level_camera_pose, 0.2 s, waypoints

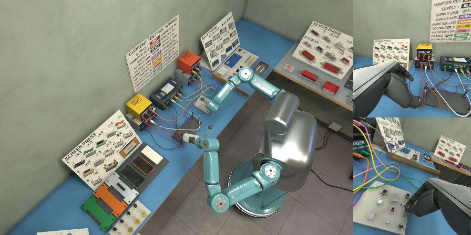R 247 1447 1001, -24 94 24, 78 3 63, 0, tips 15 39 124, 17 51 125, 6 44 67. L 66 1247 658, 4 82 57, 100 1 -8, 32, tips 15 -14 125, 15 -79 125, 6 -43 74. Base. Camera 1474, -1 85 53, 100 1 0
R562862500476594524578503563000t500500500i500500500m500500500 L516812415504582557600501492032t500500500i500500500m500500500 B500500500

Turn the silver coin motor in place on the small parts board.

R561862499477594525578503563000t500504499i500495499m500500501 L516812415504582557600501492031
